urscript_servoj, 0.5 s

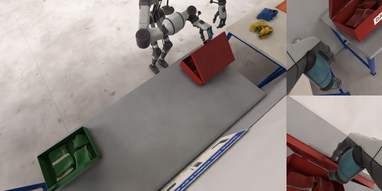R joints 92 45 -81 134 11 -90 84, 666 -66 1109, 51 1 -86, 86 -1 51, 31, tips 22 32 153, 30 84 155, 6 83 155. L joints 81 79 -71 135 55 -66 49, 527 289 992, -10 4 -99, -97 22 10, 55, tips 21 -20 153, 30 -96 154, 6 -96 154. Torso joints 499. Base. Camera 1125 -996 1988, -38 20 -90, 59 80 -7
servoj([1.6103, 0.7859, -1.4080, 2.3345, 0.1926, -1.5665, 1.4667]) # right
rq_move(189) # right
set_thumb([0.022, 0.032, 0.153]) # right
set_index([0.030, 0.084, 0.155]) # right
set_middle([0.006, 0.083, 0.155]) # right
servoj([1.4137, 1.3708, -1.2432, 2.3633, 0.9660, -1.1482, 0.8562]) # left
rq_move(136) # left
set_thumb([0.021, -0.020, 0.153]) # left
set_index([0.030, -0.096, 0.154]) # left
set_middle([0.006, -0.096, 0.154]) # left
set_torso([0.499])
set_base([0.000, 0.000, 0.0000])

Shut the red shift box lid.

servoj([1.5455, 0.7815, -1.4637, 2.3535, 0.0257, -1.5891, 1.5038]) # right
rq_move(175) # right
set_thumb([0.021, 0.032, 0.153]) # right
set_index([0.030, 0.096, 0.156]) # right
set_middle([0.006, 0.084, 0.155]) # right
servoj([1.4140, 1.3668, -1.2438, 2.3568, 0.9678, -1.1484, 0.8528]) # left
set_thumb([0.021, -0.020, 0.154]) # left
set_base([0.000, 0.000, 0.0001])
